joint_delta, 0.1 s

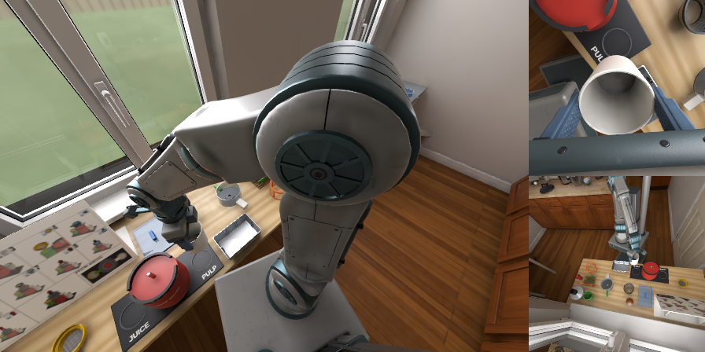R joints -23 0 25 131 0 49 -33, 284 240 271, 1 0 -100, 99 -17 1, 79. Torso joints 486. Base. Camera -3 120 775, 61 -26 -75, -39 -92 0

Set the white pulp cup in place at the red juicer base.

R500498500501501500500494 B525501535
